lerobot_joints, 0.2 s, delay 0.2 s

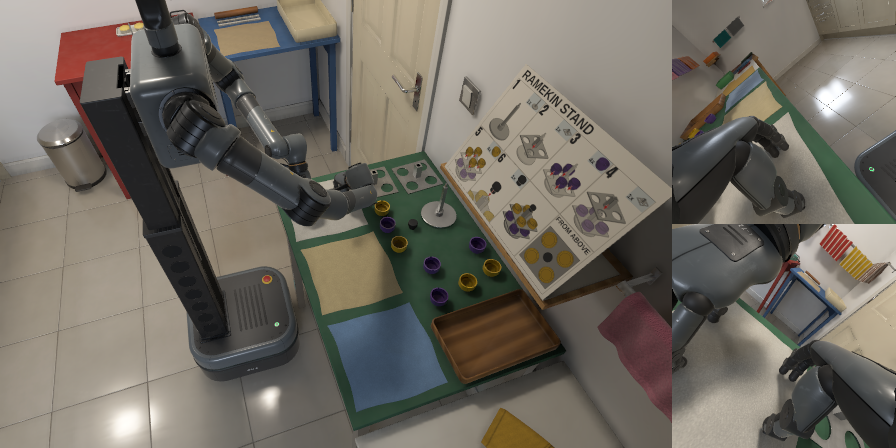R joints 45 35 -81 64 -67 38 97, 474 -18 24, 1 1 -100, -4 100 1, 62, tips 17 7 124, 27 86 125, 6 86 125, -16 86 121. L joints 18 38 -73 109 42 -43 -22, 318 -25 19, -1 0 -100, -2 100 0, 62, tips 17 -7 124, 27 -86 125, 6 -86 125, -16 -86 121. Torso joints 830. Base. Camera 171 -1039 1148, 17 62 -77, 96 -27 -1
{"right_j1.pos": 44.8, "right_j2.pos": 35.3, "right_j3.pos": -80.6, "right_j4.pos": 64.3, "right_j5.pos": -66.9, "right_j6.pos": 37.6, "right_j7.pos": 97.1, "right_grip.pos": 65, "right_thumb_x.pos": 17.1, "right_thumb_y.pos": 7.4, "right_thumb_z.pos": 124.1, "right_index_x.pos": 27.1, "right_index_y.pos": 85.8, "right_index_z.pos": 124.9, "right_middle_x.pos": 5.6, "right_middle_y.pos": 86.3, "right_middle_z.pos": 124.5, "right_ring_x.pos": -16.1, "right_ring_y.pos": 86.2, "right_ring_z.pos": 121.1, "left_j1.pos": 18.4, "left_j2.pos": 37.6, "left_j3.pos": -72.9, "left_j4.pos": 108.9, "left_j5.pos": 41.6, "left_j6.pos": -42.8, "left_j7.pos": -21.5, "left_grip.pos": 65, "left_thumb_x.pos": 17.0, "left_thumb_y.pos": -7.3, "left_thumb_z.pos": 123.6, "left_index_x.pos": 27.1, "left_index_y.pos": -85.6, "left_index_z.pos": 124.9, "left_middle_x.pos": 5.6, "left_middle_y.pos": -86.1, "left_middle_z.pos": 124.6, "left_ring_x.pos": -16.1, "left_ring_y.pos": -86.3, "left_ring_z.pos": 121.1, "t1.pos": 830.0, "forward.pos": 0.0, "left.pos": 0.0, "turn_left.pos": 0.0}

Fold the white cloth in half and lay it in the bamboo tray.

{"right_j1.pos": 44.6, "right_j2.pos": 35.1, "right_j3.pos": -80.6, "right_j4.pos": 63.9, "right_j5.pos": -66.9, "right_j6.pos": 37.6, "right_j7.pos": 96.7, "right_grip.pos": 65, "right_thumb_x.pos": 17.2, "right_thumb_y.pos": 7.1, "right_thumb_z.pos": 124.1, "right_index_x.pos": 27.0, "right_index_y.pos": 86.0, "right_index_z.pos": 124.9, "right_middle_x.pos": 5.6, "right_middle_y.pos": 85.7, "right_middle_z.pos": 124.5, "right_ring_x.pos": -16.5, "right_ring_y.pos": 86.0, "right_ring_z.pos": 121.1, "left_j1.pos": 18.3, "left_j2.pos": 37.3, "left_j3.pos": -73.0, "left_j4.pos": 108.5, "left_j5.pos": 41.5, "left_j6.pos": -42.6, "left_j7.pos": -21.6, "left_grip.pos": 65, "left_thumb_x.pos": 17.0, "left_thumb_y.pos": -7.0, "left_thumb_z.pos": 123.6, "left_index_x.pos": 27.4, "left_index_y.pos": -85.8, "left_index_z.pos": 124.9, "left_middle_x.pos": 5.6, "left_middle_y.pos": -85.8, "left_middle_z.pos": 124.5, "left_ring_x.pos": -16.5, "left_ring_y.pos": -86.0, "left_ring_z.pos": 121.1, "t1.pos": 829.9, "forward.pos": 0.0, "left.pos": 0.0, "turn_left.pos": 0.0}
